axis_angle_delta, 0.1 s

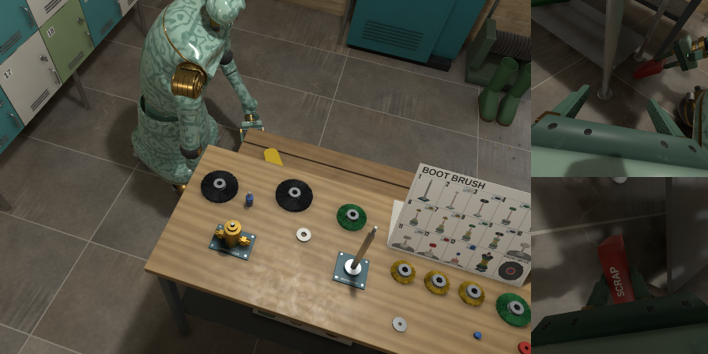R 342 -242 131, 54 0 -84, 84 -6 54, 34. L 403 71 250, 30 -76 -58, -93 -37 1, 100. Base. Camera 665 -1358 1994, -7 57 -82, 98 21 6

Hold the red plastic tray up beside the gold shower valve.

right position: -0.1 0.0 0.1; rotation: 0.02 -1.00 0.10 0.2; gripper: 2.5
left position: -0.1 0.0 0.1; rotation: 0.07 -1.00 -0.02 0.1
base: -3.1 0.0 0.0
